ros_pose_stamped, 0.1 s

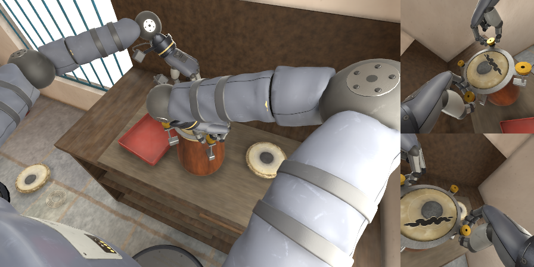R 467 -64 295, 0 1 -100, 76 -65 -1, 25, tips 17 26 124, 23 66 125, 6 66 125, -10 43 56, -22 42 51. L 611 83 296, 0 0 -100, -10 100 0, 26, tips 16 -27 124, 23 -68 126, 7 -68 125, -10 -40 66, -21 -39 59. Base. Camera 143 -209 789, 53 29 -80, 43 -90 -4
right_pose: {position: {x: 0.4672, y: -0.0642, z: 0.2950}, orientation: {x: -0.907, y: -0.421, z: -0.001, w: 0.004}}
right_gripper: {position: 0.0252}
right_thumb: {thumb_x: 0.0170, thumb_y: 0.0261, thumb_z: 0.1242}
right_index: {index_x: 0.0235, index_y: 0.0664, index_z: 0.1254}
right_middle: {middle_x: 0.0060, middle_y: 0.0663, middle_z: 0.1249}
right_ring: {ring_x: -0.0099, ring_y: 0.0429, ring_z: 0.0555}
right_little: {little_x: -0.0220, little_y: 0.0422, little_z: 0.0509}
left_pose: {position: {x: 0.6107, y: 0.0828, z: 0.2956}, orientation: {x: 0.048, y: -0.999, z: -0.002, w: 0.002}}
left_gripper: {position: 0.0260}
left_thumb: {thumb_x: 0.0156, thumb_y: -0.0266, thumb_z: 0.1241}
left_index: {index_x: 0.0234, index_y: -0.0676, index_z: 0.1255}
left_middle: {middle_x: 0.0066, middle_y: -0.0675, middle_z: 0.1252}
left_ring: {ring_x: -0.0099, ring_y: -0.0401, ring_z: 0.0661}
left_little: {little_x: -0.0211, little_y: -0.0388, little_z: 0.0593}
base: {forward: 0.0000, left: 0.0000, turn_left: 0.000}

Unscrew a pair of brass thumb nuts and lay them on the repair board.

right_pose: {position: {x: 0.4661, y: -0.0639, z: 0.2948}, orientation: {x: -0.972, y: -0.236, z: -0.001, w: 0.004}}
right_gripper: {position: 0.0243}
right_thumb: {thumb_x: 0.0165, thumb_y: 0.0269, thumb_z: 0.1248}
right_index: {index_x: 0.0233, index_y: 0.0658, index_z: 0.1253}
right_middle: {middle_x: 0.0060, middle_y: 0.0644, middle_z: 0.1243}
right_ring: {ring_x: -0.0100, ring_y: 0.0431, ring_z: 0.0552}
right_little: {little_x: -0.0216, little_y: 0.0422, little_z: 0.0509}
left_pose: {position: {x: 0.6093, y: 0.0818, z: 0.2954}, orientation: {x: -0.152, y: -0.988, z: -0.002, w: 0.002}}
left_gripper: {position: 0.0255}
left_thumb: {thumb_x: 0.0154, thumb_y: -0.0266, thumb_z: 0.1241}
left_index: {index_x: 0.0233, index_y: -0.0673, index_z: 0.1255}
left_middle: {middle_x: 0.0066, middle_y: -0.0674, middle_z: 0.1252}
left_ring: {ring_x: -0.0099, ring_y: -0.0401, ring_z: 0.0662}
left_little: {little_x: -0.0208, little_y: -0.0388, little_z: 0.0594}
